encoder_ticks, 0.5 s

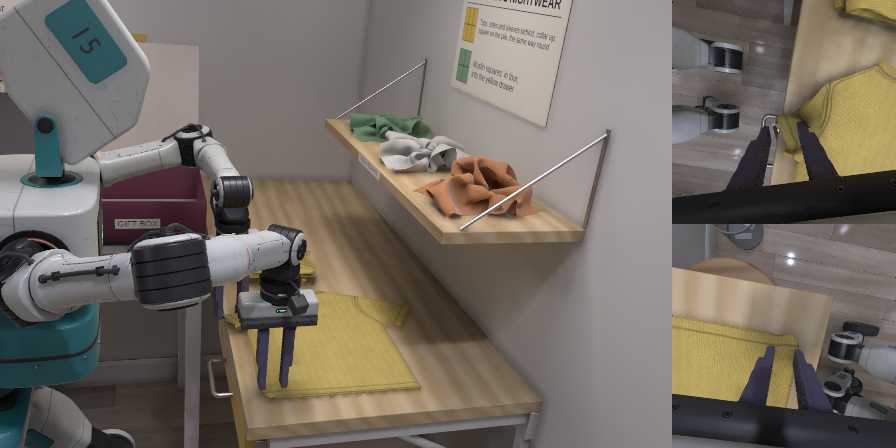R joints 125 47 -126 110 -70 75 -36, 429 -233 823, -1 0 -100, -100 2 1, 27. L joints 102 16 -93 102 -78 88 11, 390 9 831, 0 1 -100, 96 27 0, 39. Torso joints 209. Base. Camera 186 -1178 1504, 31 88 -36, 95 -30 9
3473,2579,619,3297,1254,2902,1640,27,3214,2226,986,3208,1155,3048,2179,39,209,0,0,2048

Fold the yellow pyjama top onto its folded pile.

3443,2590,649,3299,1232,2914,1663,27,3203,2226,976,3213,1141,3037,2181,39,209,0,0,2048
